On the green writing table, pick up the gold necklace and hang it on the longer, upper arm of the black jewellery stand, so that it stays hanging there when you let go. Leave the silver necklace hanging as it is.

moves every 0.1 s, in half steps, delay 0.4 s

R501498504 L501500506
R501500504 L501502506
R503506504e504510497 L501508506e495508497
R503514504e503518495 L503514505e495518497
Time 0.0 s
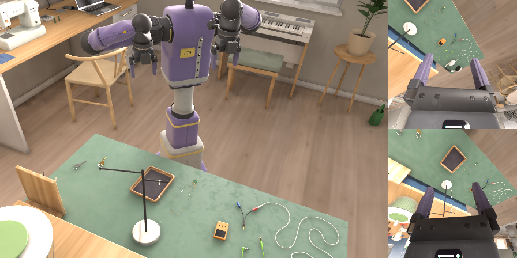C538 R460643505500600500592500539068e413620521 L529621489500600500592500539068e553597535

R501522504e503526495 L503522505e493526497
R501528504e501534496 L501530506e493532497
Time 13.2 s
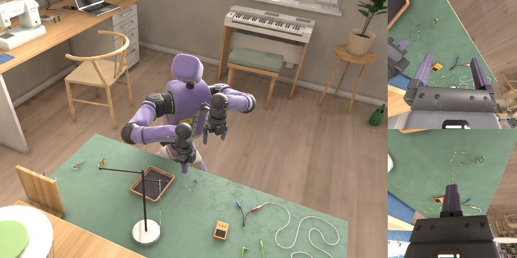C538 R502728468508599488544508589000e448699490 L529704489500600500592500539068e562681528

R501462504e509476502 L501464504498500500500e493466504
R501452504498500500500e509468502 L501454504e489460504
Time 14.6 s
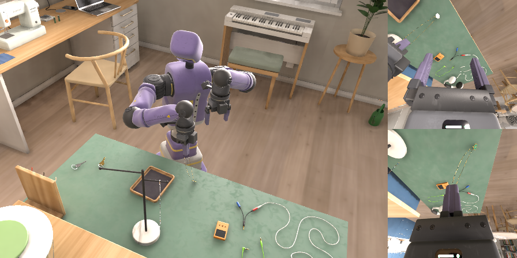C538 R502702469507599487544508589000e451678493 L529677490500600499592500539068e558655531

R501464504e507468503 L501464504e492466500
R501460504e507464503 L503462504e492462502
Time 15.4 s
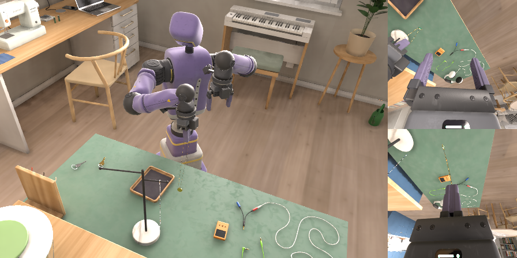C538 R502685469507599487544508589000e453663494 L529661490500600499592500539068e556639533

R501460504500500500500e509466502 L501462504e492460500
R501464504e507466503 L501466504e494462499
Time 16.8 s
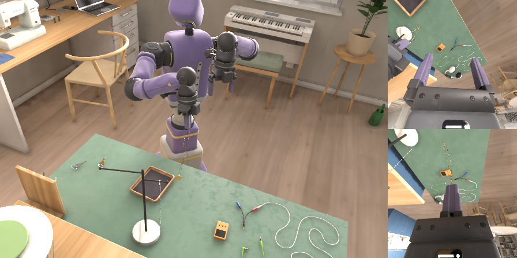C538 R502671468508599487544508589000e454651496 L529647489500600500592500539068e555623534

hold
hold
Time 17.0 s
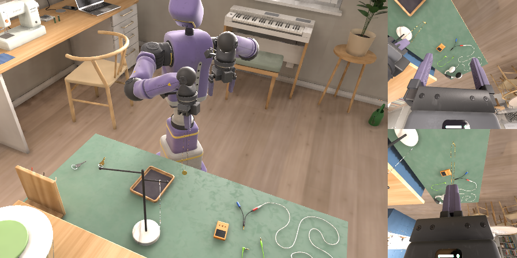C538 R502671468508599487544508589000e454651496 L529647489500600500592500539068e555623534

hold
R496498501500502500500
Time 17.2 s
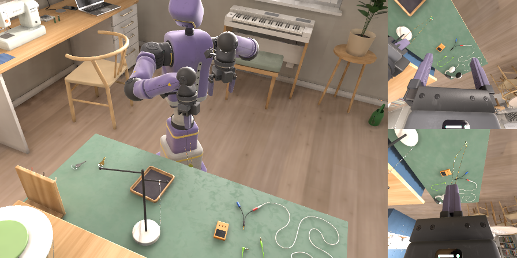C538 R502671468508599487544508589000e454651496 L529647489500600500592500539068e555623534

R490498500500504498500
R481498498498508498500e478492504
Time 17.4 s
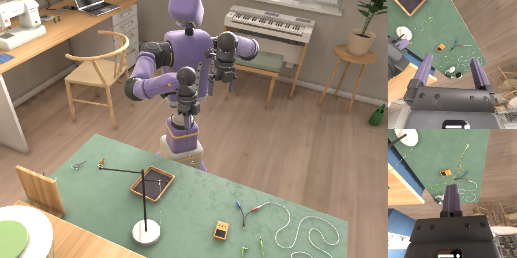C538 R502671468508599487544508589000e454651496 L529647489500600500592500539068e555623534

R472498493495510497500e472482504
R465496489495512497500e467482507
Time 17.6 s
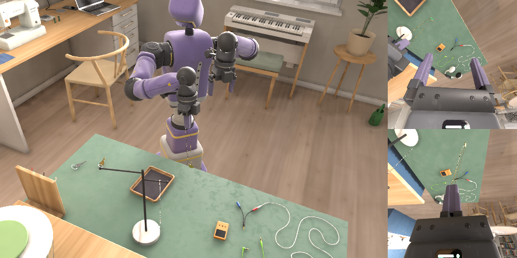C538 R502671468507599487545508589000e454651496 L529647489500600500592500539068e555623534

R458496486495516495500e460486512
R450498484493520495500e456488515
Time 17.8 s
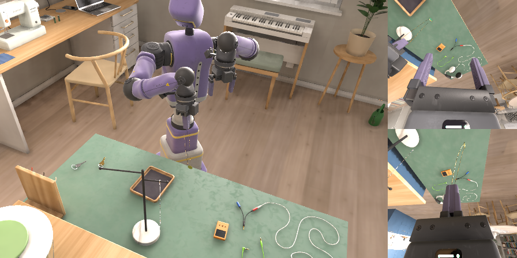C538 R500671467508599486547508588000e451650496 L530647489500600500592500539068e555623534

R441500481491522496500 L501500506
R432496475491524494500
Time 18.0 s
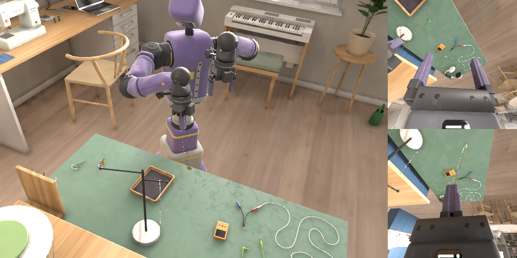C538 R496671466509598484551509585000e447648497 L529647489500600500592500539068e555624534

R425496472490528492500
R421498471488530492500
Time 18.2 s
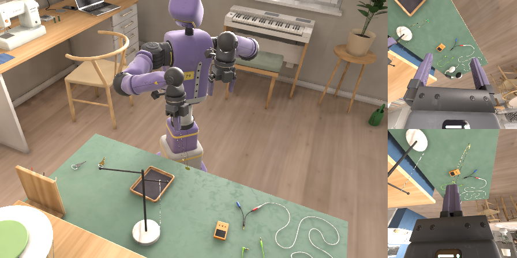C538 R491671463509598481558510581000e441647499 L529647489500600500592500539068e555623534

R418498469488532492500
R416496468488532492500
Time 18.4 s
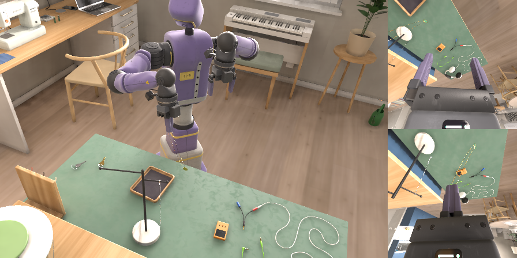C538 R485671461510597478563511577000e438647500 L529647489500600500592500539068e555623534

R414496468488532492500
R416498468488532492500
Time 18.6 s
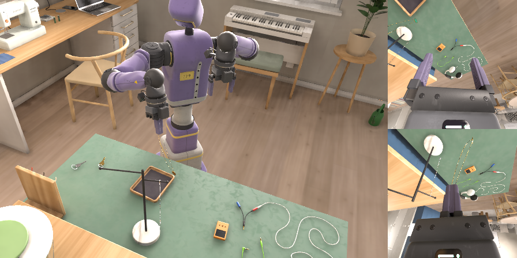C538 R474671456510595472574512566000e430647504 L529647489500600500592500539068e555623534

R420496465488532492500
R425496462488532490500
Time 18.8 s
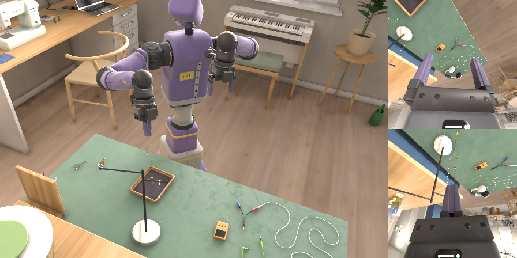C538 R465671452510594466582512556000e425648508 L529647489500600500592500539068e555623534

R433496458486532491500
R440496455488532492500
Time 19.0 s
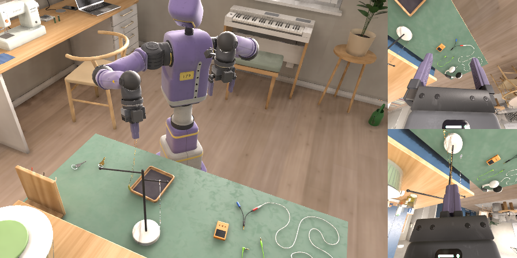C538 R455671448509592461588511545000e422648511 L529647489500600500592500539068e555623534

R450498453489530494500
R460498455489526494500
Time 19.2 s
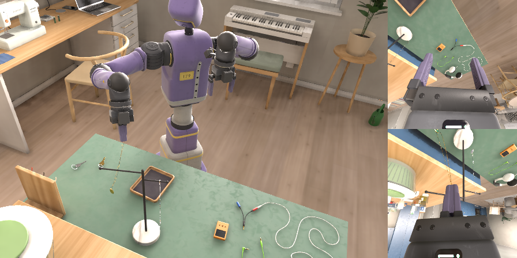C538 R448671445508590458592509537000e421648512 L529647489500600500592500539068e555623534

R467496458491524494500
R476496462491520496500
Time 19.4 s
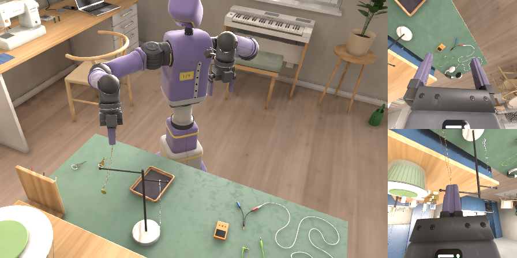C538 R439670438505588452597507522000e420648512 L529647489500600500592500539068e555623534

R483496467493518495500
R492496471493516497500
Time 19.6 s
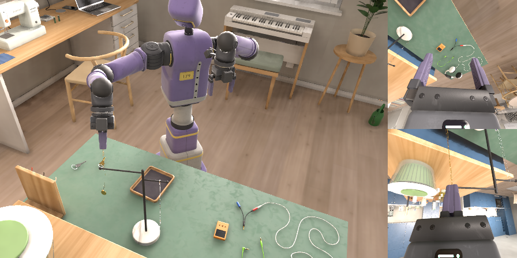C538 R435671434503586449599505514000e421648511 L529647489500600500592500539068e555623534

R501498475494512499500
R505498483496508499500
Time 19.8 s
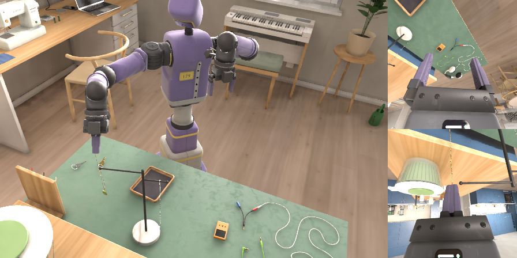C538 R432670429500585447600503505000e424648509 L529647489500600500592500539068e555623534

R504496491498504498500
R504496497
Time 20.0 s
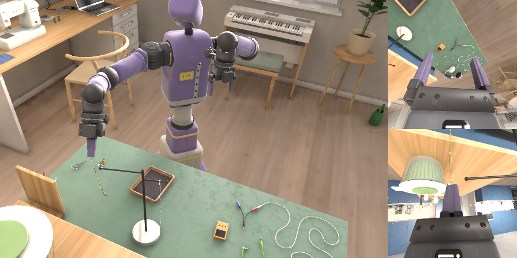C538 R429670425498584445600501499000e427647506 L529647489500600500592500539068e555623534

hold
hold
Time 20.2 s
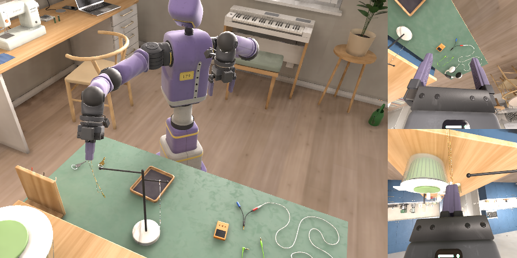C538 R429670421496582444600500494000e432646503 L529647489500600500592500539068e555623534

hold
hold
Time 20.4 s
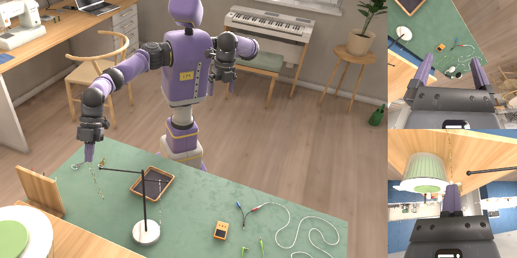C538 R429670420496582443600500493000e434646502 L529647489500600500592500539068e555623534

hold
R506498509
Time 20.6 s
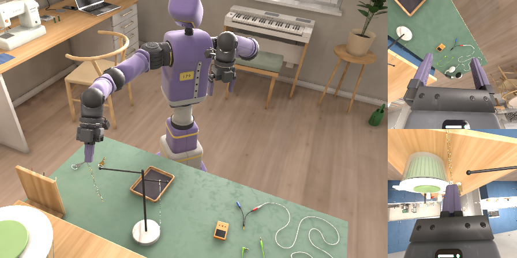C538 R429670420496582443600500494000e434646502 L529647489500600500592500539068e555623534

R504498511
hold
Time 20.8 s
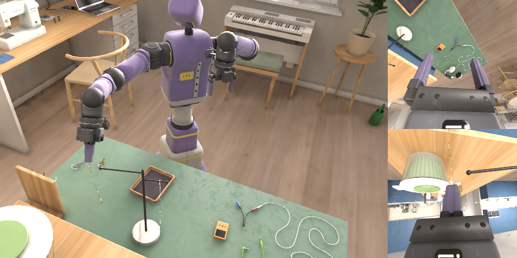C538 R429670420496582443600500493000e434646502 L529647489500600500592500539068e555623534

hold
hold
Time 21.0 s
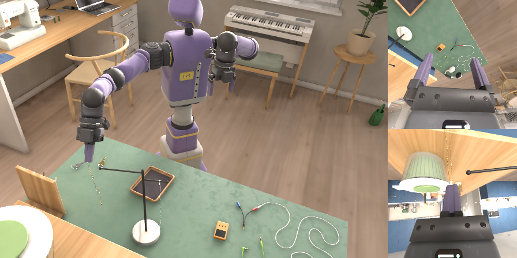C538 R430670420496582443600500494000e434646502 L529647489500600500592500539068e555623534

hold
hold
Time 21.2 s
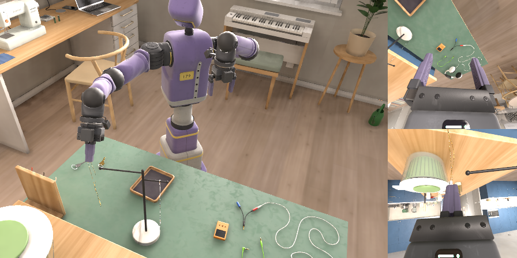C538 R430670420496582443600500494000e433646503 L529647489500600500592500539068e555623534

hold
hold
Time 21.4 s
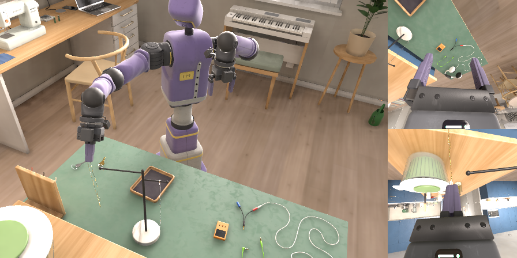C538 R430670420496582443600500494000e433646503 L529647489500600500592500539068e555623534

hold
hold
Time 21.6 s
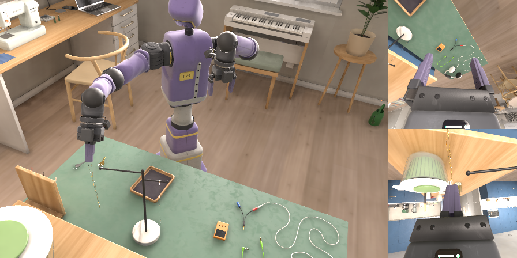C538 R430670420496582443600500494000e433646503 L529647489500600500592500539068e555623534

hold
hold
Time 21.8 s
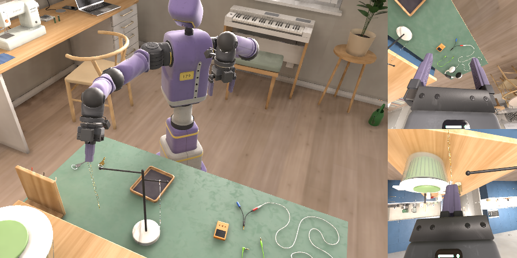C538 R430670420496582443600500494000e433646503 L529647489500600500592500539068e555623534

R509500506
R515502505498502500500
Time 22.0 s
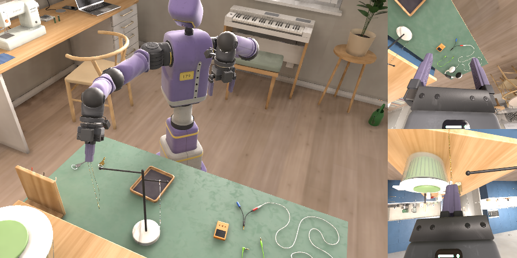C538 R430670420496582443600500494000e433646503 L529647489500600500592500539068e555623534

R523502504
R529502504
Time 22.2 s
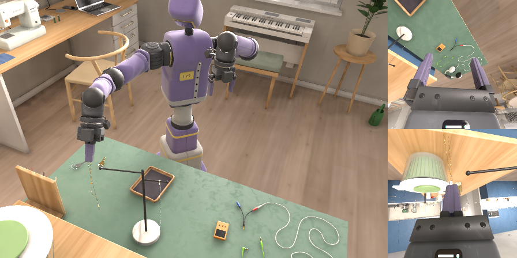C538 R430670420496582443600500494000e433646503 L529647489500600500592500539068e555623534

R536500505
R538498505
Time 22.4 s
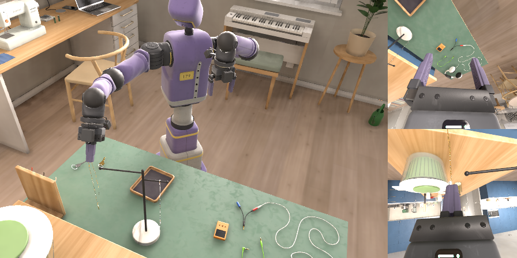C538 R431671420496582443600500493000e433647503 L529647489500600500592500539068e555623534

R537500503
R537502503
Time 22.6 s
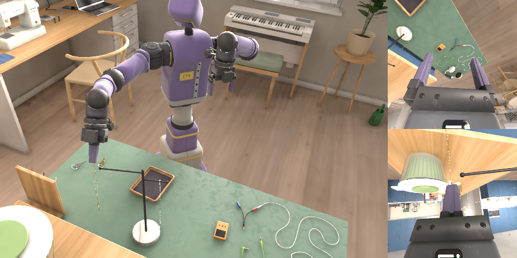C538 R433671420496582443600500493000e433647502 L529647489500600500592500539068e555623534

R537504503
R537506503500500498500
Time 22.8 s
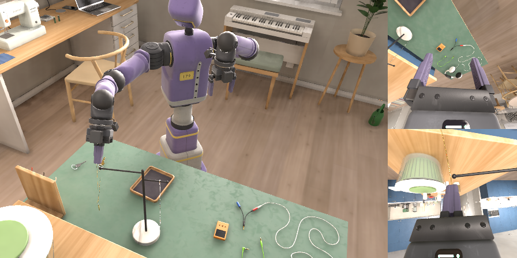C538 R437671420495582443600500493000e434647502 L529647489500600500592500539068e555623534

R537506503
R535506503
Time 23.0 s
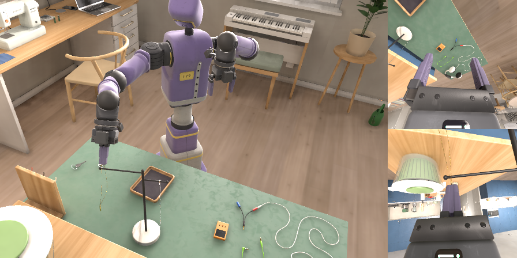C538 R442671419495582443600500493000e436648501 L529647489500600500592500539068e555623534

R527506505
R518504507
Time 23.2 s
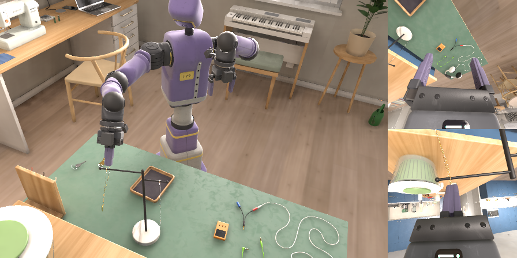C538 R446672419496582443600500492000e437648500 L529647489500600500592500539068e555623534

R509500506
hold
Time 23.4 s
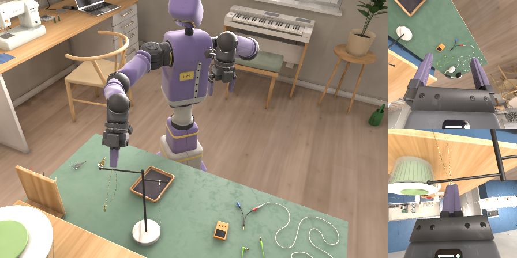C538 R449673419496582443600499492000e438649500 L529647489500600500592500539068e555623534

hold
hold
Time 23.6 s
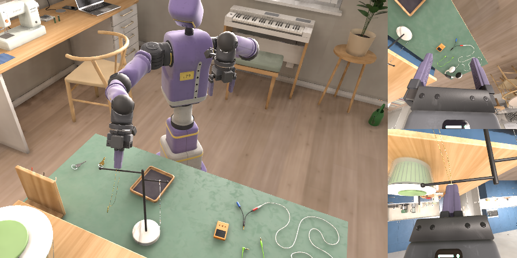C538 R452674419496582443600500492000e440649499 L529647489500600500592500539068e555623534

hold
hold
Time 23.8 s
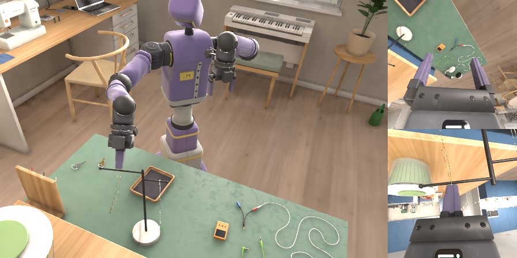C538 R452674419496582443600499492000e440649499 L529647489500600500592500539068e555623534

hold
hold
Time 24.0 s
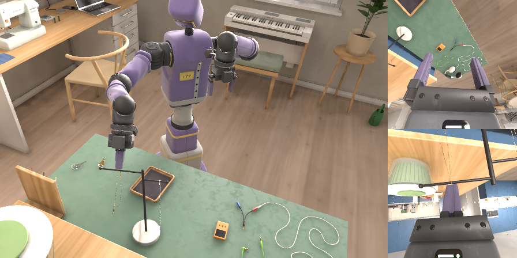C538 R452674419496582443600499493000e440649499 L529647489500600500592500539068e555623534

hold
hold
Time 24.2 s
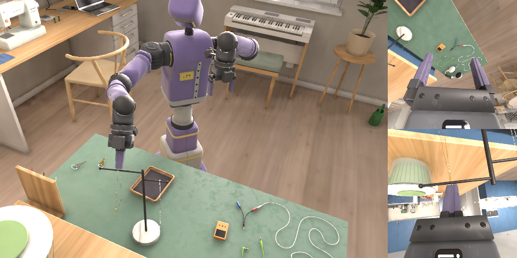C538 R452674419496582443600499493000e440649499 L529647489500600500592500539068e555623534

R501498506
hold
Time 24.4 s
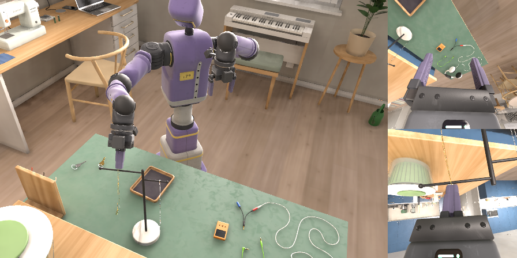C538 R452674419496582443600499493000e440649499 L529647489500600500592500539068e555623534

R501498506
R501498506500500500520
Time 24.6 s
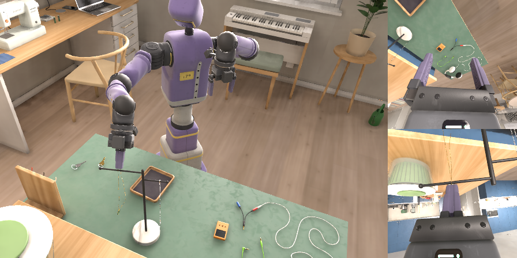C538 R452674419496582443600499493000e440649499 L529647489500600500592500539068e555623534

hold
hold
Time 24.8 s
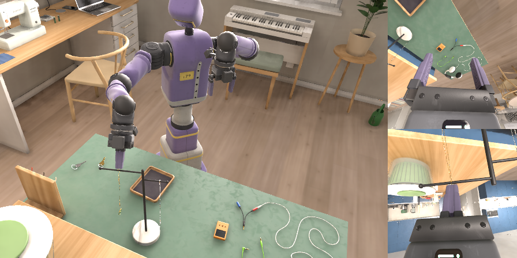C538 R452674418496582443600499493000e440649499 L529647489500600500592500539068e555623534

hold
hold
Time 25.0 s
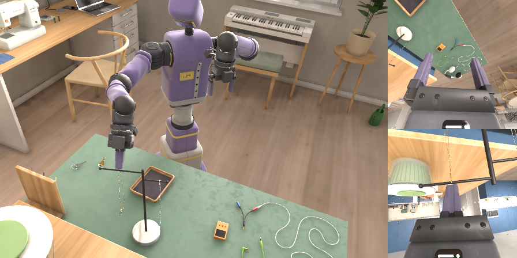C538 R452674418496582443600499493000e440649499 L529647489500600500592500539068e555623534

hold
hold
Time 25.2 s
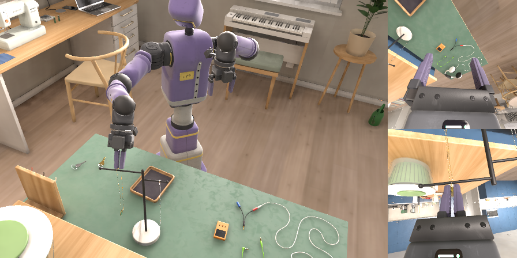C538 R452674418496582443600499493019e440649499 L529647489500600500592500539068e555623534

hold
hold
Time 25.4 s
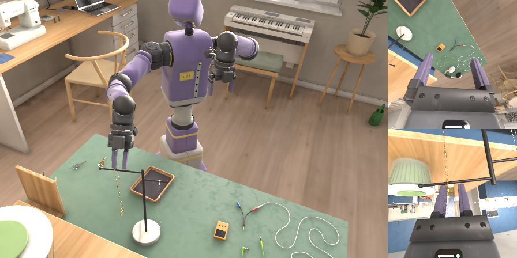C538 R452674418496582443600499493020e440649499 L529647489500600500592500539068e555623534

hold
hold
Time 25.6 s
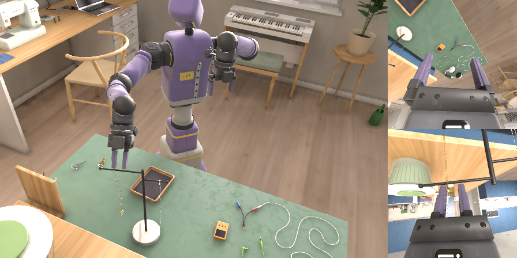C538 R452674418496582443600499493020e440649499 L529647489500600500592500539068e555623534

hold
hold
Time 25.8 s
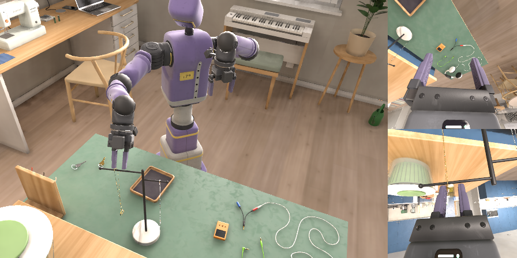C538 R452674418496582443600499493020e440649499 L529647489500600500592500539068e555623534

hold
hold
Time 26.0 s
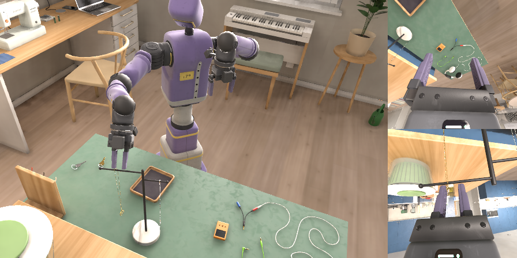C538 R452674418496582443600499493020e440649499 L529647489500600500592500539068e555623534

hold
hold
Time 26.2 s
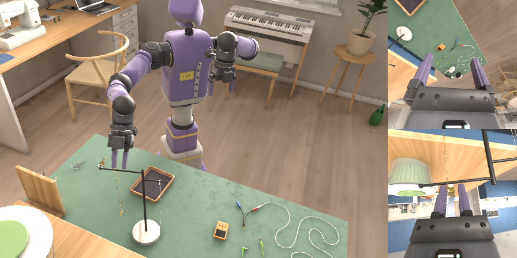C538 R452674418496582443600499493020e440649499 L529647489500600500592500539068e555623534

hold
hold
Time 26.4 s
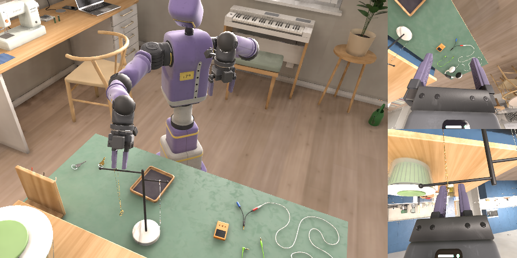C538 R452674418496582443600499493020e440649499 L529647489500600500592500539068e555623534

hold
hold
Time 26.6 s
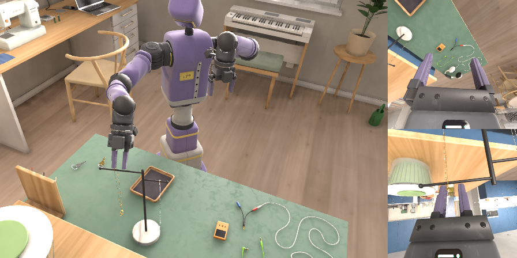C538 R452674418496582443600499493020e440649499 L529647489500600500592500539068e555623534

hold
hold
